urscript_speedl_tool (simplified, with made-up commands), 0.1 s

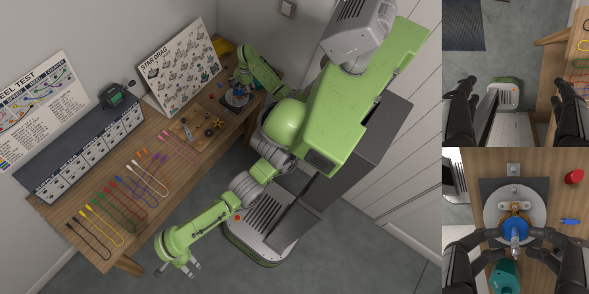R 157 1257 991, 0 100 0, -79 0 62, 37, tips 18 -27 131, 18 26 131, -18 23 131, -18 -23 131. L -94 1119 166, 0 100 1, -79 -1 62, 126, tips 18 74 147, 18 -74 147, -18 -74 147, -18 74 147. Base. Camera 1309, 4 88 47, 100 -4 0

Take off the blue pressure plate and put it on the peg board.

right: speedl(in_tool([0.000, 0.000, 0.000, 0.00, 0.00, 0.00]), a=5)
right: rq_move(211)
right: set_thumb([0.000, -0.015, -0.002])
right: set_index([0.000, 0.022, -0.001])
right: set_middle([0.000, 0.013, -0.005])
right: set_ring([0.000, 0.000, 0.000])
left: speedl(in_tool([0.000, 0.000, 0.000, 0.00, 0.00, 0.00]), a=5)
left: rq_move(0)
left: set_thumb([0.000, 0.000, 0.000])
left: set_index([0.000, 0.000, 0.000])
left: set_middle([0.000, 0.000, 0.000])
left: set_ring([0.000, 0.000, 0.000])
set_base([0.000, 0.000, 0.00])
